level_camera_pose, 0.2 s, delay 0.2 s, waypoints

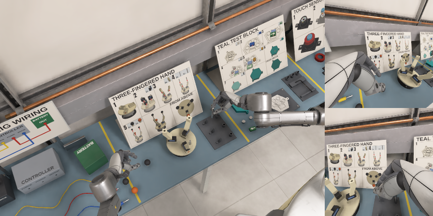R 175 1220 726, -61 76 -22, -34 0 94, 0, tips 17 42 134, 17 61 135, 7 49 67, -11 46 60. L -171 1211 484, 59 77 24, 37 0 -93, 10, tips 15 -32 134, 16 -70 136, 7 -46 80, -11 -43 71. Camera 1407, -4 85 52, 100 5 0
R544805431439576478466500594000t500500500i500500500m500500500r500500500 L457803371559577524537500407010t500500500i500500500m500500500r500500500

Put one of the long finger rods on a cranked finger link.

R534797429441577475461500592000t501513495i502489496m500499501r500499501 L457802371559577524537500407010m500500499
